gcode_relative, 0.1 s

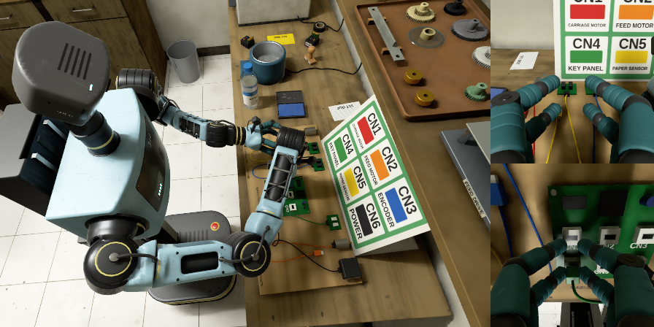R 453 46 50, -6 -2 -100, 0 -100 2, 10, tips 19 -13 131, 19 13 131, -19 14 131, -19 -13 131. L 474 165 119, 96 0 -28, 0 -100 0, 26, tips 19 21 131, 19 -21 131, -19 -21 131, -19 21 131. Base. Camera 349 -366 879, -1 51 -86, 99 -9 -7

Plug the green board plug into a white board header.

T1 G91 G1 X-0.4 Y-0.3 Z-1.4 A0.2 B-0.7 C0.0 S10.3
